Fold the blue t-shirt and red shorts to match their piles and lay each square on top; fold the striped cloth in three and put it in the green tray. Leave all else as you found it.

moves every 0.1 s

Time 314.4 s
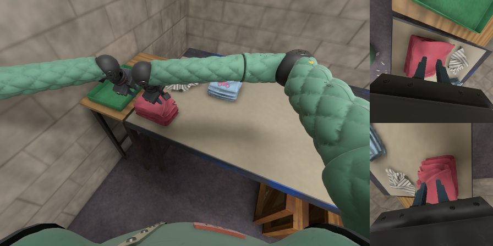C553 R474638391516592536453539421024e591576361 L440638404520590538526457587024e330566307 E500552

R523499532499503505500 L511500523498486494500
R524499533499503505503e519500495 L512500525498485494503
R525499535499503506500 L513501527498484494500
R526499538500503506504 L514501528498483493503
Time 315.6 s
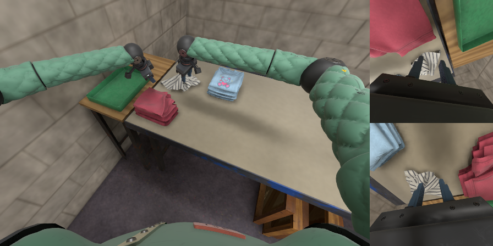C553 R504641437500596528436521426038e611578353 L455643440520589541451472583040e353577331 E500552

R521503531498502504500e494505501 L513506526498485493500
R519504528499502504500 L512507524498486493503
R518503526499502504500 L512507522498487494500
R516503524499502504500 L511507520498488495500
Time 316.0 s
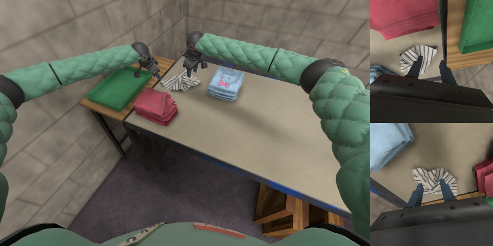C553 R510642448496597525433516428042e611580353 L459646449520589542435480573043e361582336 E500552

R514503522499502503500 L511505519499490495500e526508516
R512502518499502502503 L508504516499491496500
R510501514499502502500 L507503513499492497500
R507500509 L505502508499494498503
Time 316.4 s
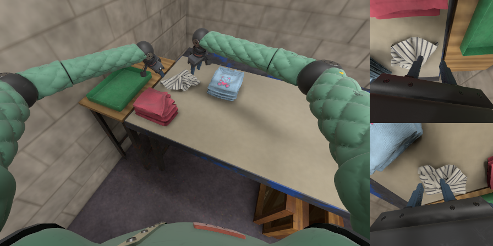C553 R516644458492597523430511430045e609581353 L463650458519589542423487562043e368583340 E500552

R504500504
L501498500
hold
hold
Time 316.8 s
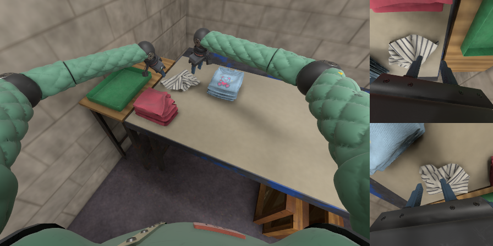C553 R517645459492597523430511430045e609581353 L464650459519589542421488561046e369584341 E500552

R501498499500500501500
hold
hold
hold
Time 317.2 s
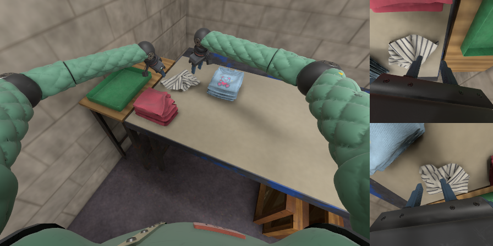C553 R517645459491597523430510430045e609581353 L464650459519589542421488561046e369584341 E500552

hold
hold
R500498498
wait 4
B502500500
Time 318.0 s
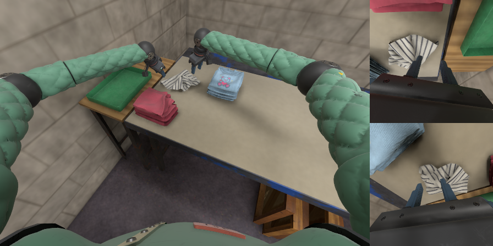C553 R517644459491597523430510430045e609581353 L464650459519588542421488561046e369584341 E500552

B505500500
B507500500
R500500500 B509500500
B510500500
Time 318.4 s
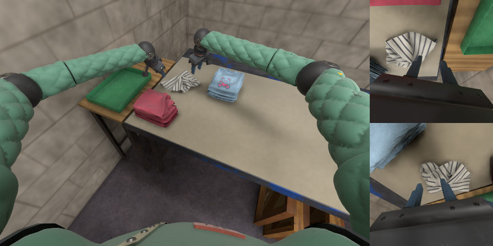C553 R517645459491597523430510430045e609581353 L464650459519589542421488561046e369584341 E500552

B510500500
B509500500
B507500500
B505500500
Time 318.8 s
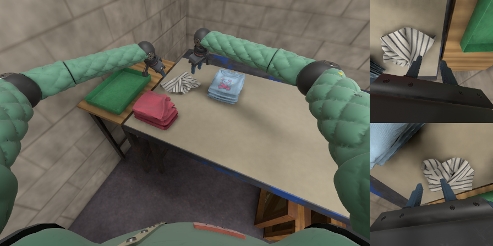C553 R517645459491597523429510430045e609581352 L464650458519589542421488561046e369584340 E500552

hold
hold
hold
hold
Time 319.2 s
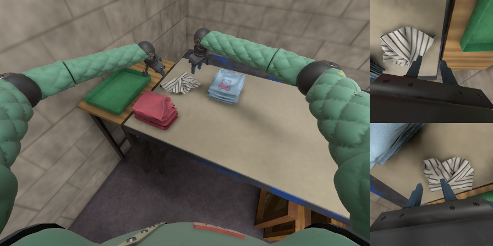C553 R517644459491597523430510430045e609581353 L464650459519588543421488561046e369584341 E500552

R501499499
hold
hold
hold
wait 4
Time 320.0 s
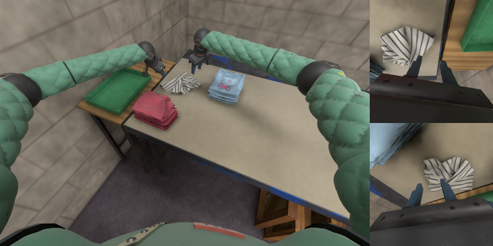C553 R517645459491597523430510430045e609581353 L464650459519589542421488561046e369584341 E500552

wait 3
R501498498
hold
hold
R502499500498503500500
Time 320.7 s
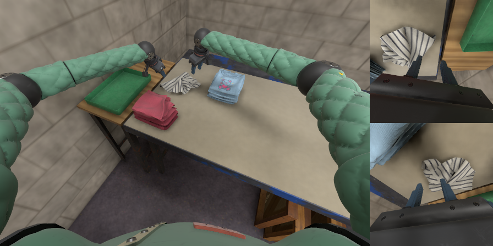C553 R517645459491597523429510430045e609581353 L464650459519588542421488561046e369584341 E500552

R504499502497506500500
R505501504495510500500
R507503505494512501500
R507506506492514501500
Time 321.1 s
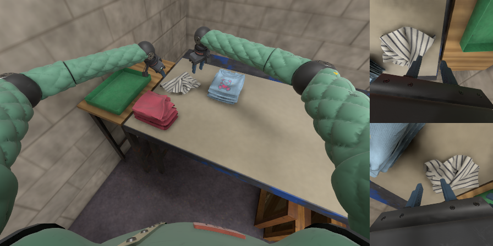C553 R519646461494598516420505440045e606582354 L464650459519589542421488561046e369584341 E500552

R508508506491515500500
R508511506491516500500
R508513507491516500500
R508516507491516500500
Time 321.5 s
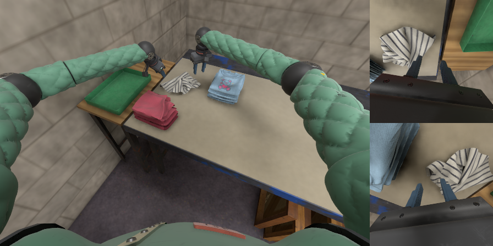C553 R522652464496600504408498460045e598584356 L464650459519589542421488561046e369584341 E500552

R507516506493514500500
R507520505496509500500
R506521504e472508504
R506522503500500500500
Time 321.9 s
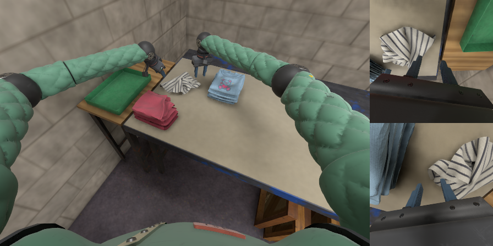C553 R525661467496600499405496470045e591587357 L464650459519589542421488561046e369584341 E500552

R505517503
R503510500
R501502499
hold
hold
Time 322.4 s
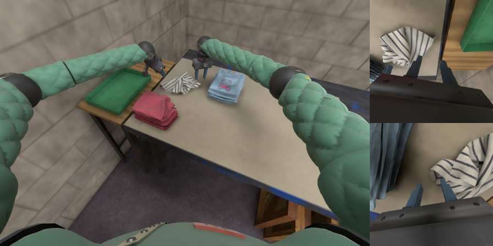C553 R525665467496600499405496470045e589589357 L464650459519588542421488561046e369584341 E500552

R502501498
R502506498
R503511497
R502513497
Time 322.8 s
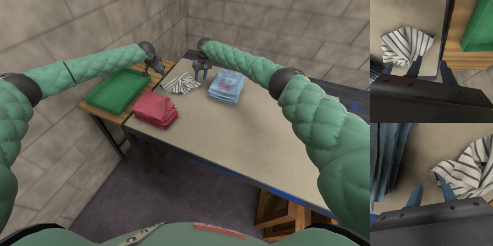C553 R526667467496600499405496470045e589590357 L464650459519588542421488561046e369584341 E500552

R503514497
R502513497
R501511498
R500508499500500500494
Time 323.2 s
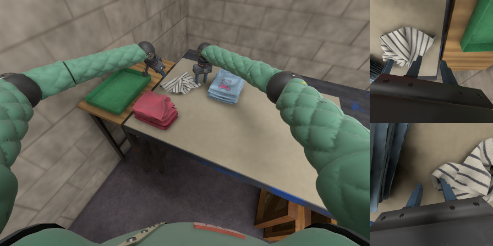C553 R526674467496600499405496470045e588593356 L464650459519589542421488561046e369584341 E500552

R499504498
R499501497500500501487
R498500497
R498500498500500501494
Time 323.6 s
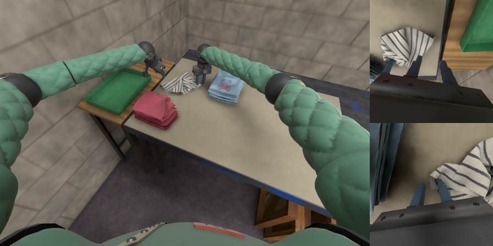C553 R525675467495600499405495470032e587594356 L464650459519588542421488561046e369584341 E500552

R497500497500500501500
R497500497499500501494
R496500497499500502500
R497500497500500502490
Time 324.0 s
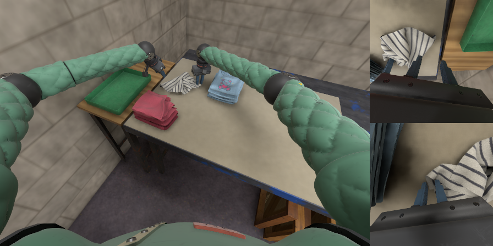C553 R524675466493600497405493470020e586594356 L464650459519588542421488561046e369584341 E500552

R497500497500500502490
R497500497499500503495
R496500497499500502495
R497499497500500501495
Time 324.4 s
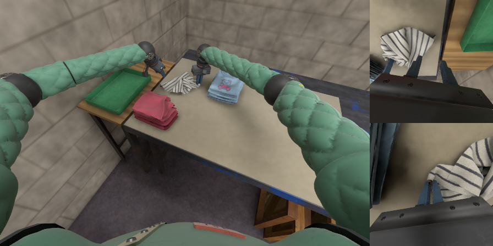C553 R522674466490599497405489470002e586595356 L464650459519588542421488561046e369584341 E500552

R498500497
hold
hold
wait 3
R499494497 L500496497
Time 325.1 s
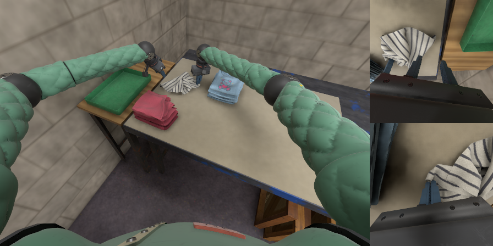C553 R522674466490599497405489470002e587595356 L464650459519588542421488561046e369584341 E500552

R499488497499500499500 L499494495
R498482498499501498500e482490506 L498492493501500500500
R498480497 L499491492
R498478497500501499500 L499491492501499499500
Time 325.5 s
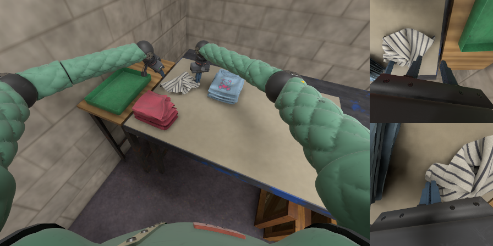C553 R521669465492600496405491471002e588592356 L463648457519588543421487561046e367583339 E500552

R499477497500501498500 L499491492
R498476497 L498491491
R497476496499500498500 L498490491501500499500
R497474497499501498500 L498490490
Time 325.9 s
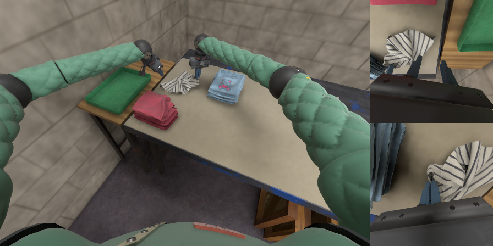C553 R520660464494600496404493472002e589588357 L462645454520587544421488560046e363582337 E500552

R496472496499501498500 L498490489501500499500
R497470496500501498500e486486507 L496489489
R497470496500502498500e486485507 L496489488502499499500
R495466496500503498500 L497488487503499498500
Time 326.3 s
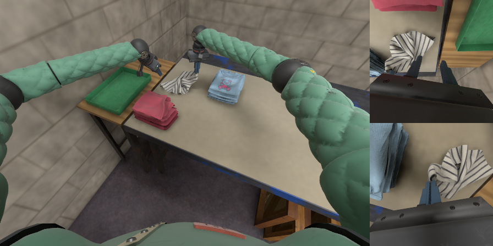C553 R518649463497600496404496474002e590582359 L460641449521586546420488559046e359581334 E500552

R495467495500504499500 L497488485503499498500
R494465495501504500500 L497487485503499498500
R494464495501504500500 L497488484504498497500
R493464495500505499500 L497488483504498497500
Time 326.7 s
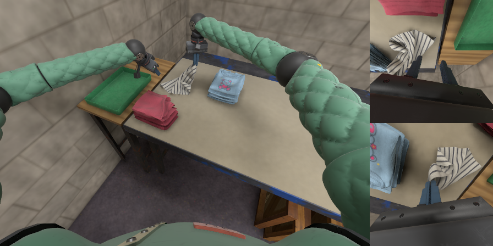C553 R515635462498600497402497479002e592576359 L458636444523583551419488557046e353581329 E500552

R493463495500505499500e487484506 L497488482504499497500e492499492
R492461494501505500500e488482506 L497487482504499497500e490499491
R493462494501505500500 L498486481504499497500
R493459494501506500500 L498486480504498496500
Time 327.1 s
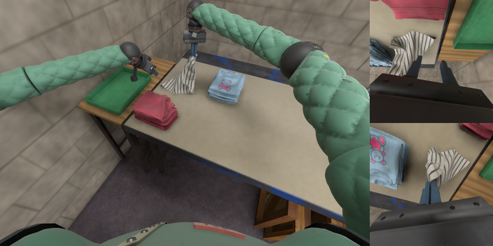C553 R512621460499600498401499486002e592569361 L457632437525579556417488554046e347580324 E500552

R492459493501506500500 L499486480504498496500
R493458492501505499500 L498486480504498497500
R494458492501505499500e487481505 L500486480504499497500
R495458492500506500500e488480504 L499487480505499496500
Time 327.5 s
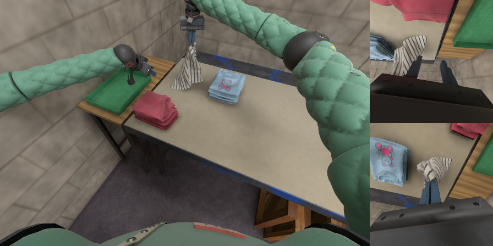C553 R508604458500600500400500494002e592562362 L456627429528574561415489552046e341581318 E500552

R496456492501506500500 L501486479505498496500
R497455491501506500500 L501484479505498496500
R498452490502507499500 L504484479505499496500
R500450490502508499500 L504485479505499496500
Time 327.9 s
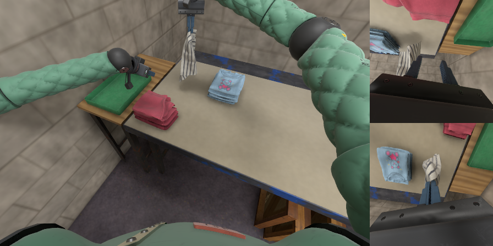C553 R507586455500600501400500503002e593553362 L456621421530568567413491549046e336582311 E500552

R500448490502508500500e490476502 L506484479506499496500e495503492
R501448490502507500500e491474502 L508484478506499496500e496503493
R502447490502507499500e490472501 L509485478505499496500e497505494
R502452489502507499500e492467499 L510485478505499495500e498507494
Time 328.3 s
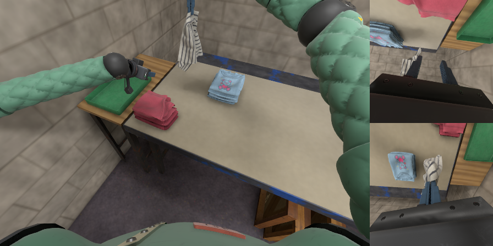C553 R507565451502600504401501514002e594542362 L459615413533561572412492547046e333583307 E500552

R502456488502508500500e495464498 L511486478506498495500
R503461488502508500500e497463496 L512486479506498496500
R503467487502507500500e497469496 L513487479505499496500
R505475487502506499500 L512488480504499496500
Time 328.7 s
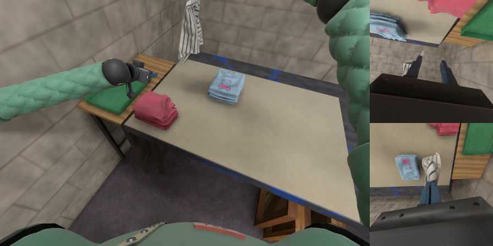C553 R507549447503600507403501525002e596527359 L463610404535553577411495544046e332585304 E500552

R506482486501505500500 L511490481504499497500
R507487484501504500500e504490497 L513490482504499497500
R510490482501503500500e509483494 L514491483503500498500
R514489479501503500500e513486493 L514491482503500498500
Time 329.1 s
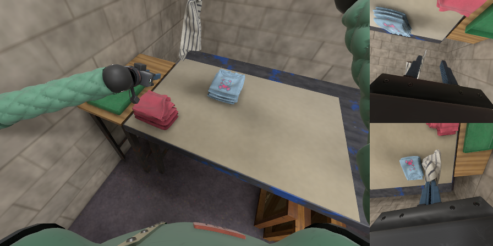C553 R510543441504600509405501530002e602520356 L467606397536548580410496543046e332588304 E500552

R518490477501503500500 L513490482503500498500
R519491476 L513491483502500498500
R521493476500502500500 L514492484502500498500
R523494476500502500500e522490488 L514494485502499498500
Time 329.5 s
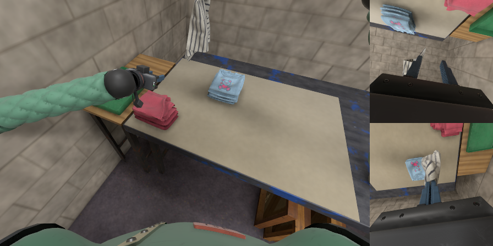C553 R517540432505599510406501534002e612518352 L472603391538544582410498543046e334591305 E500552

R524494475501502500500e525484484 L514494485503499499500
R525492473501502500500e525490485 L513493486503500499500
R526494472500502500500e523501488 L514493485502500498500
R526495474500502500500e522504489 L513494487502500498500
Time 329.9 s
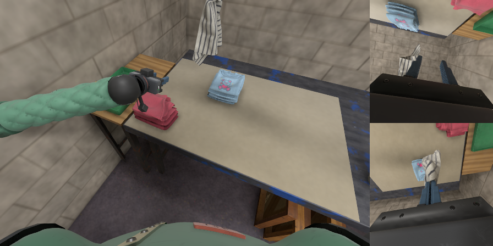C553 R526538422505599511407501536002e625513344 L477601385538540583409498542046e336595307 E500552

R526497476500502500500e523505488 L513496488
R525497476500502500500 L512496489502499499500
R524497476500502500500 L513496489
R523497477 L512496489502500499500
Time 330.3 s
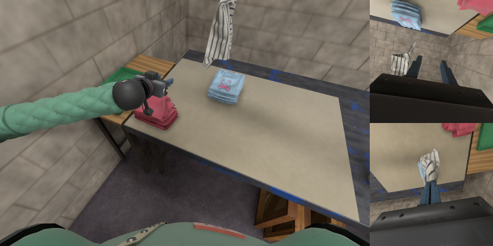C553 R536538413505599512408500539002e635514338 L482600381538538584409499541046e340598309 E500552

R522497478500501500500 L511496490502500499500e508505507
R520498479500501500500 L510497491
R519498480500502500500 L510496491501500499500
R518498482 L509497492501500499500
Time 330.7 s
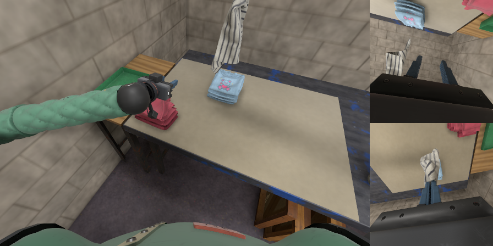C553 R544538405506599512409500541002e644516332 L486599378539536585409499542046e343601312 E500552

R515498485500501500500 L507497493501500499500
R509498490 L504498496
hold
hold
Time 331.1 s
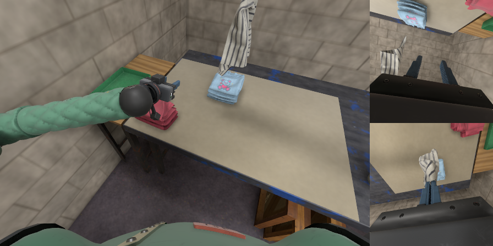C553 R549538401506599512409500541002e648517329 L488599376539535585409500542046e344602313 E500552

hold
hold
hold
R500498498501500500500 L500499498
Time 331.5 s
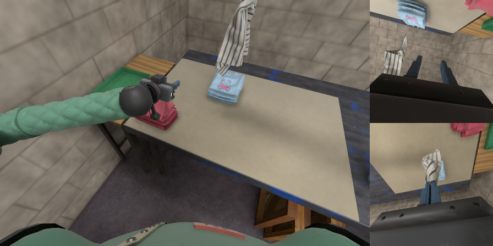C553 R549538401506599512409500541002e648517328 L488599376539535585409500542046e344602313 E500552

hold
hold
hold
hold
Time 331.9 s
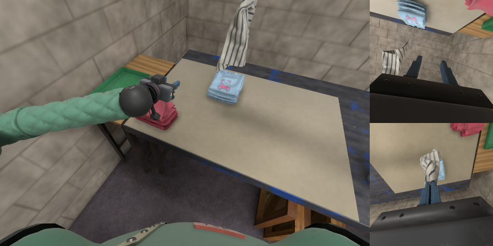C553 R548537401506599513409500541002e648517328 L488599376539535585409500542046e344602313 E500552

hold
hold
hold
hold
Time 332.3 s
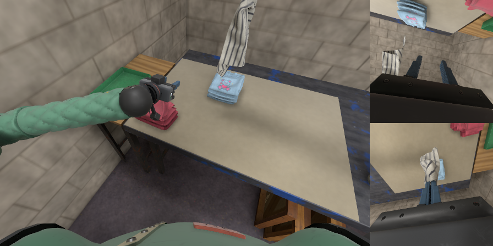C553 R548538401506599513409500541002e648517328 L488599376539535585409500542046e344602313 E500552

hold
hold
hold
hold
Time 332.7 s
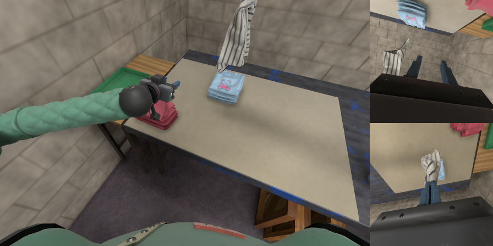C553 R548537401506599513409500541002e648517328 L488599376539535585409500542046e344602313 E500552

hold
hold
hold
hold
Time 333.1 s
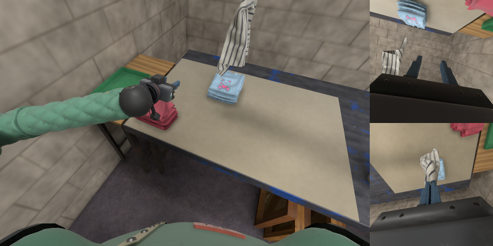C553 R548537401506599513409500541002e648517328 L488599376539535585409500542046e344602313 E500552

hold
hold
hold
hold
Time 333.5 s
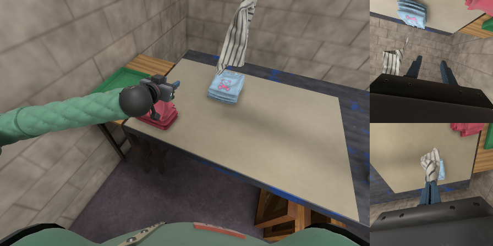C553 R548537401506599513409500541002e648517328 L488599376539535585409500542046e344602313 E500552

hold
hold
hold
hold
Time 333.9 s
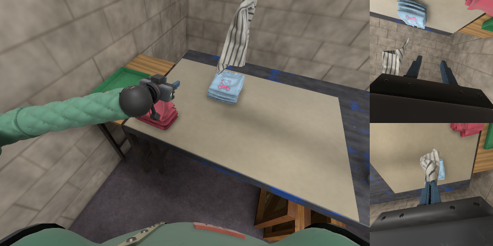C553 R548537401506599513409500541002e648517328 L488599376539535585409500542046e344602313 E500552

hold
hold
hold
hold
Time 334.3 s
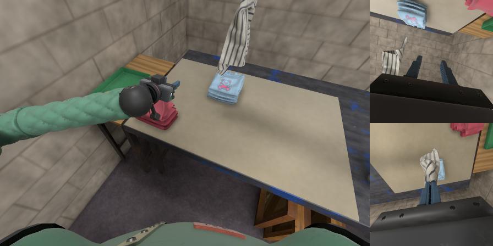C553 R548537401506599513409500541002e648517328 L488599376539535585409500542046e344602313 E500552

hold
hold
hold
hold
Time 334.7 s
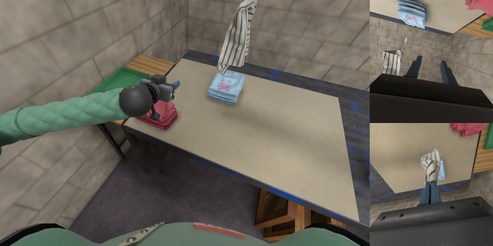C553 R548537401506599513409500541002e648517328 L488599376539535585409500542046e344602313 E500552

hold
hold
hold
hold
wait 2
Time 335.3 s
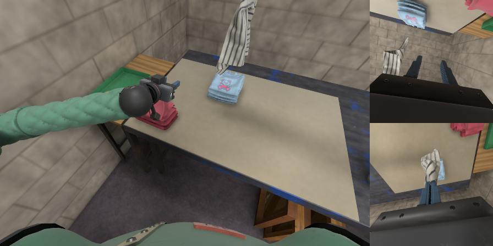C553 R548537401506599513409500541002e648517328 L488599376539535585409500542046e344602313 E500552

hold
hold
hold
hold
